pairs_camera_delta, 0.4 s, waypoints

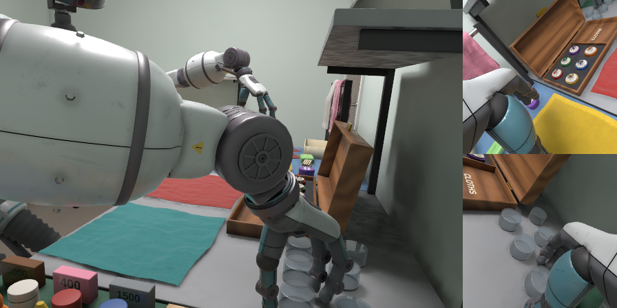R 93 198 464, -6 97 22, 89 -5 46, 66, tips 21 15 153, 30 101 155, 5 101 155. L 80 -132 1218, -5 97 22, -74 -19 65, 119, tips 22 14 152, 30 -130 154, 6 -130 154. Camera 1096, 6 -97 -22

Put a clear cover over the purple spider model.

R: position x=+0 y=+0 z=+0 grip=-12 thumb thumb_x=+0 thumb_y=+6 thumb_z=+0 index index_x=+0 index_y=-5 index_z=+0 middle middle_x=+0 middle_y=-5 middle_z=+0 | L: position x=+0 y=+0 z=+0 rotation rx=-0.2 ry=-0.2 rz=-0.2
